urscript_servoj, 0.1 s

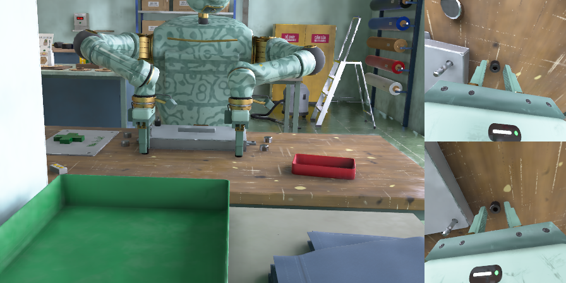R joints 111 25 -110 83 -108 88 -61, 586 -139 21, 0 0 -100, 100 0 0, 38. L joints 103 27 -98 83 120 -98 -3, 586 140 22, 0 1 -100, 100 1 0, 37. Torso joints 205. Base. Camera 1954 113 377, -97 -4 -24, -4 100 2
servoj([1.9354, 0.4406, -1.9149, 1.4400, -1.8791, 1.5423, -1.0595]) # right
rq_move(166) # right
servoj([1.8042, 0.4749, -1.7043, 1.4512, 2.0875, -1.7158, -0.0605]) # left
rq_move(168) # left
set_torso([0.205])
set_base([0.000, 0.000, 0.0000])

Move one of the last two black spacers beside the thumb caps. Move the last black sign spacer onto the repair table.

servoj([1.9971, 0.4457, -1.9050, 1.4502, -1.8542, 1.5983, -1.0884]) # right
servoj([1.8658, 0.4797, -1.6960, 1.4640, 2.1622, -1.7735, -0.0338]) # left
set_base([0.000, 0.000, -0.0001])
